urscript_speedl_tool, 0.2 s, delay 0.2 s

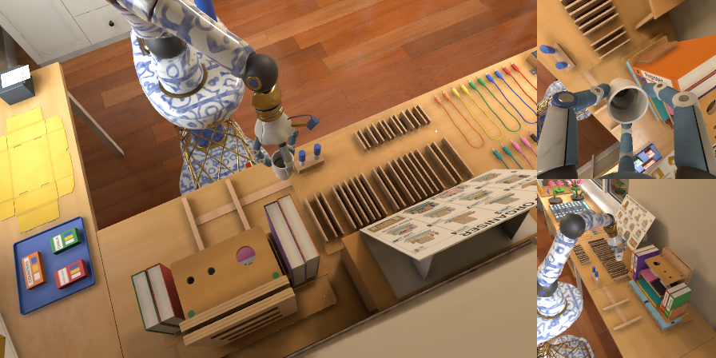R -33 794 418, 13 95 -29, -60 -16 -79, 52, tips 0 -34 146, 29 17 146, -29 17 146. Base. Camera 1129, -8 90 42, 100 9 0

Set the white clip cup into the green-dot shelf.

speedl(in_tool([0.025, 0.209, -0.078, 0.00, 0.00, 0.00]), a=5)
rq_move(189)
set_thumb([0.000, 0.000, 0.000])
set_index([0.000, 0.000, 0.000])
set_middle([0.000, 0.000, 0.000])
set_base([0.000, 0.000, 0.00])
